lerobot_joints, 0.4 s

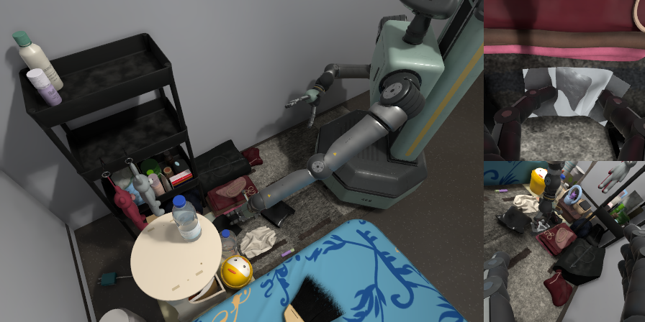R joints -12 28 -17 131 -47 -19 79, 391 18 368, 41 85 -34, 77 -12 63, 126, tips 0 -75 145, 23 74 147, 0 74 147, -23 74 147. L joints 39 32 -43 21 -51 -4 91, 562 421 22, 23 -25 -94, -78 -63 -2, 48, tips 0 49 144, 23 -102 129, 0 -17 147, -23 -103 129. Torso joints 183. Camera 398 1082 1352, 16 -58 -80, -97 -24 -2
{"right_j1.pos": -12.4, "right_j2.pos": 27.8, "right_j3.pos": -16.8, "right_j4.pos": 131.0, "right_j5.pos": -46.6, "right_j6.pos": -18.8, "right_j7.pos": 78.7, "right_grip.pos": 100, "right_thumb_x.pos": 0.0, "right_thumb_y.pos": -75.3, "right_thumb_z.pos": 145.1, "right_index_x.pos": 23.0, "right_index_y.pos": 73.6, "right_index_z.pos": 146.7, "right_middle_x.pos": 0.0, "right_middle_y.pos": 73.6, "right_middle_z.pos": 146.7, "right_ring_x.pos": -23.0, "right_ring_y.pos": 73.6, "right_ring_z.pos": 146.7, "left_j1.pos": 39.5, "left_j2.pos": 31.7, "left_j3.pos": -42.7, "left_j4.pos": 20.6, "left_j5.pos": -51.2, "left_j6.pos": -4.3, "left_j7.pos": 90.7, "left_grip.pos": 38, "left_thumb_x.pos": 0.0, "left_thumb_y.pos": 48.6, "left_thumb_z.pos": 144.4, "left_index_x.pos": 23.0, "left_index_y.pos": -102.3, "left_index_z.pos": 129.0, "left_middle_x.pos": 0.0, "left_middle_y.pos": -17.0, "left_middle_z.pos": 147.1, "left_ring_x.pos": -23.0, "left_ring_y.pos": -102.6, "left_ring_z.pos": 128.9, "t1.pos": 182.7}

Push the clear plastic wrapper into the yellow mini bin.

{"right_j1.pos": -12.4, "right_j2.pos": 27.8, "right_j3.pos": -16.8, "right_j4.pos": 131.0, "right_j5.pos": -46.6, "right_j6.pos": -18.9, "right_j7.pos": 78.8, "right_grip.pos": 100, "right_thumb_x.pos": 0.0, "right_thumb_y.pos": -75.3, "right_thumb_z.pos": 145.1, "right_index_x.pos": 23.0, "right_index_y.pos": 73.6, "right_index_z.pos": 146.8, "right_middle_x.pos": 0.0, "right_middle_y.pos": 73.6, "right_middle_z.pos": 146.8, "right_ring_x.pos": -23.0, "right_ring_y.pos": 73.6, "right_ring_z.pos": 146.8, "left_j1.pos": 38.7, "left_j2.pos": 31.9, "left_j3.pos": -42.3, "left_j4.pos": 21.7, "left_j5.pos": -51.4, "left_j6.pos": -4.9, "left_j7.pos": 91.1, "left_grip.pos": 31, "left_thumb_x.pos": 0.0, "left_thumb_y.pos": 47.6, "left_thumb_z.pos": 144.5, "left_index_x.pos": 23.0, "left_index_y.pos": -102.3, "left_index_z.pos": 128.9, "left_middle_x.pos": 0.0, "left_middle_y.pos": -8.1, "left_middle_z.pos": 147.1, "left_ring_x.pos": -23.0, "left_ring_y.pos": -102.2, "left_ring_z.pos": 129.3, "t1.pos": 182.6}
